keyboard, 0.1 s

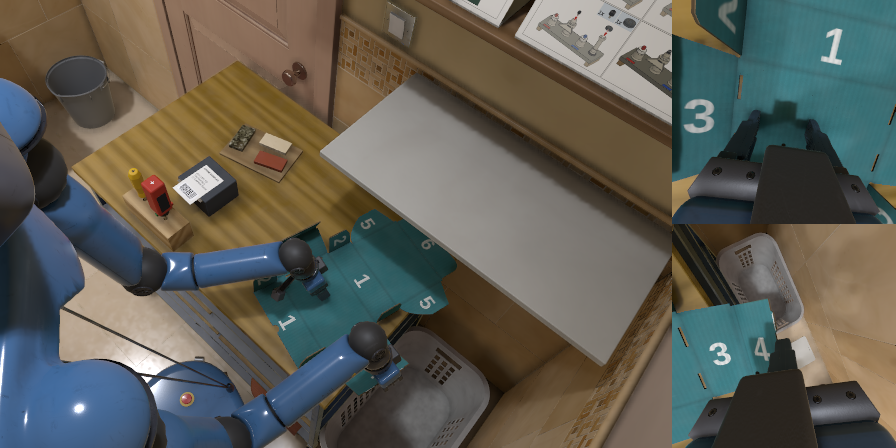R 192 1176 317, 30 95 -7, 52 -23 -83, 0. L 30 1223 572, 24 96 15, 53 0 -85, 66. Base. Camera 1241, 6 85 53, 100 -7 0

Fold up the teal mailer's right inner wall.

R> a6 r6 w10 k1 l1
